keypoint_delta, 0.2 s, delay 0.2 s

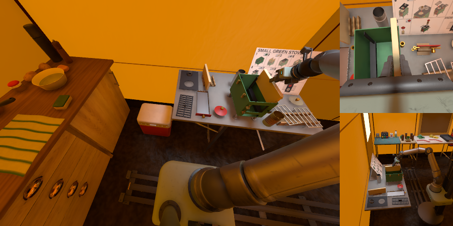R 577 422 511, 5 83 55, 100 0 -9, 16. Base. Camera 667, 0 82 57, 100 0 0

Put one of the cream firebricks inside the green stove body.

R500533499516500498485500501 B500500500
